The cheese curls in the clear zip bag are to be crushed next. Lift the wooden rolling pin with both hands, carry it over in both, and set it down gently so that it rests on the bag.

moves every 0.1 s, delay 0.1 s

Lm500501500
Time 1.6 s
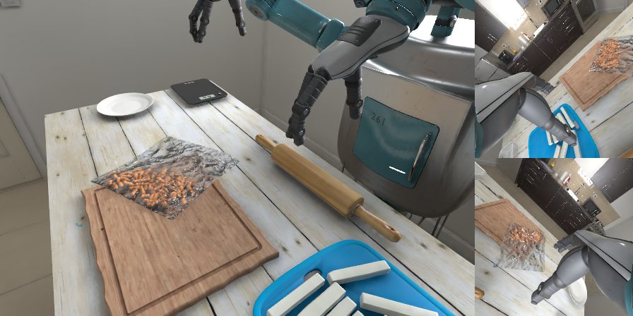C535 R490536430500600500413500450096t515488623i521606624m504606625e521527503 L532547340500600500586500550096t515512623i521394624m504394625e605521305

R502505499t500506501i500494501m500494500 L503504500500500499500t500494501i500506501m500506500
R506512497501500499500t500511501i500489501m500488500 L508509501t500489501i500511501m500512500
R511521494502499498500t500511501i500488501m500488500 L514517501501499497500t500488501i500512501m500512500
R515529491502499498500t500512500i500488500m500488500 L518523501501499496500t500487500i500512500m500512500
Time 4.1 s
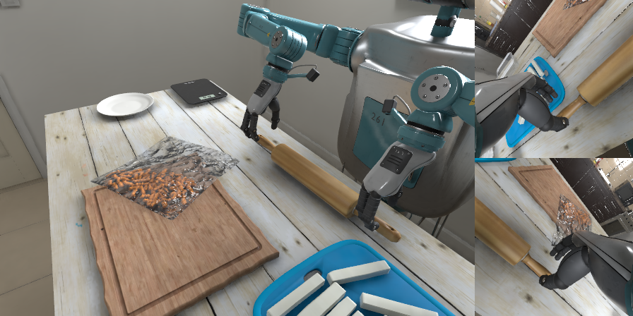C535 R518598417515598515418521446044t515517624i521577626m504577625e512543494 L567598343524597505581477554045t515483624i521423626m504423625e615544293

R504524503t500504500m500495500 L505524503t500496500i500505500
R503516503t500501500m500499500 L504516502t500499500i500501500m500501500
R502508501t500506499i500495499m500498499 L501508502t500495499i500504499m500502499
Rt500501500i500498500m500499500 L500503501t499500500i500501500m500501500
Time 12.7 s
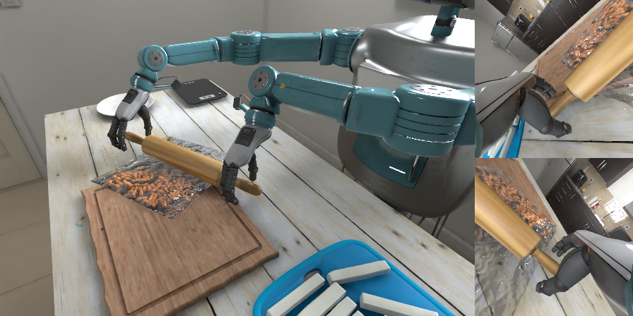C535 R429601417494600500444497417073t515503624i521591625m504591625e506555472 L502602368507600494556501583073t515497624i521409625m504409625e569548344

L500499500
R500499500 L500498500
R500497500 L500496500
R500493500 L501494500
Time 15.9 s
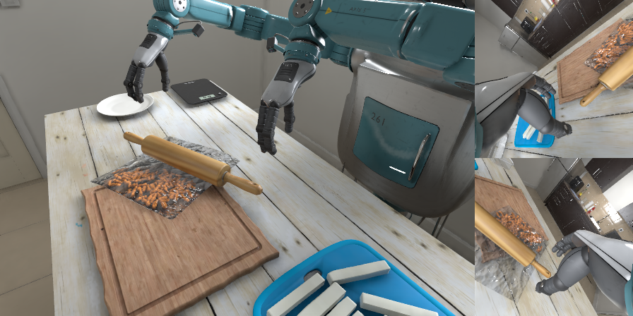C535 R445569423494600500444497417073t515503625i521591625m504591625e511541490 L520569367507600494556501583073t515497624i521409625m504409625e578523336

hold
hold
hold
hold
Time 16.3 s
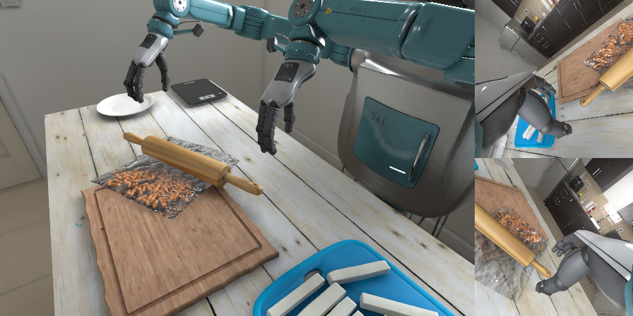C535 R445569423494600500444497417073t515503625i521591625m504591625e511541490 L520569367507600494556501583073t515497624i521409625m504409625e578523336

hold
hold
hold
hold
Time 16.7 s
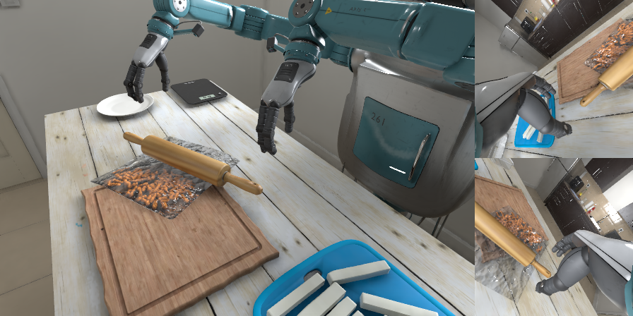C535 R445569423494600500444497417073t515503625i521591625m504591625e511541490 L520569367507600494556501583073t515497624i521409625m504409625e578523336

hold
hold
hold
hold
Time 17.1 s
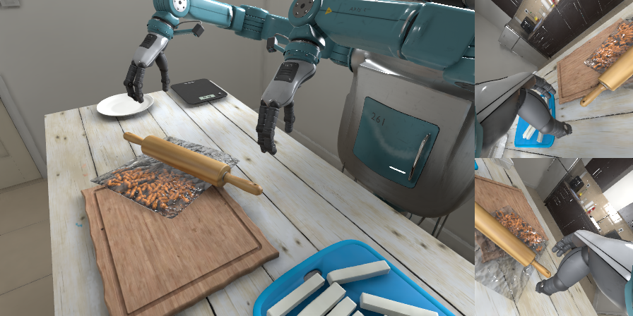C535 R445569423494600500444497417073t515503625i521591625m504591625e511541490 L520569367507600494556501583073t515497624i521409625m504409625e578523336

hold
hold
hold
hold
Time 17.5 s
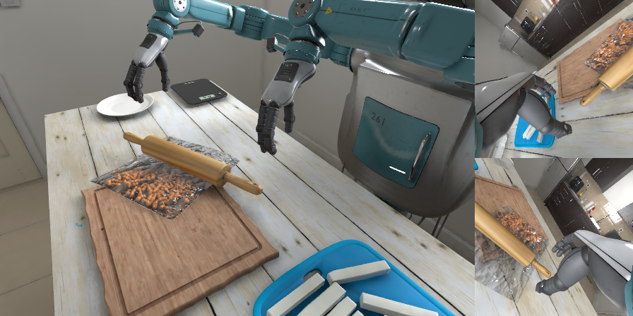C535 R445569423494600500444497417073t515503625i521591625m504591625e511541490 L520569367507600494556501583073t515497624i521409625m504409625e578523336

hold
hold
hold
hold
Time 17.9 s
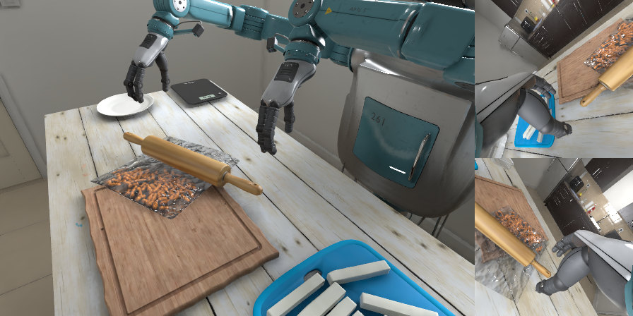C535 R445569423494600500444497417073t515503625i521591625m504591625e511541490 L520569367507600494556501583073t515497624i521409625m504409625e578523336

hold
hold
hold
hold
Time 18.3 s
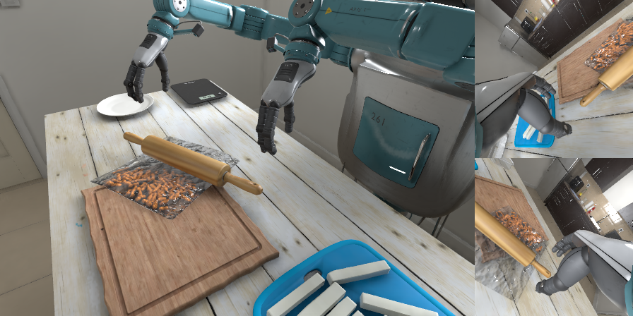C535 R445569423494600500444497417073t515503625i521591625m504591625e511541490 L520569367507600494556501583073t515497624i521409625m504409625e578523336

hold
hold
hold
hold
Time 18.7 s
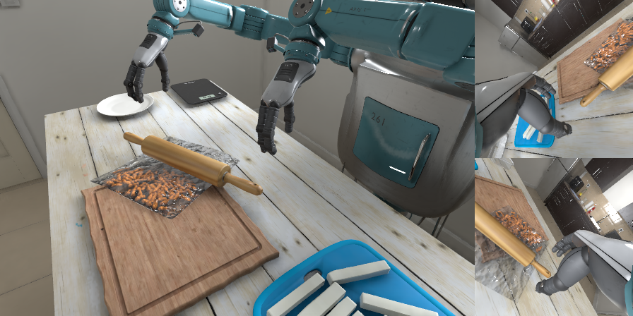C535 R445569423494600500444497417073t515503625i521591625m504591625e511541490 L520569367507600494556501583073t515497624i521409625m504409625e578523336

done
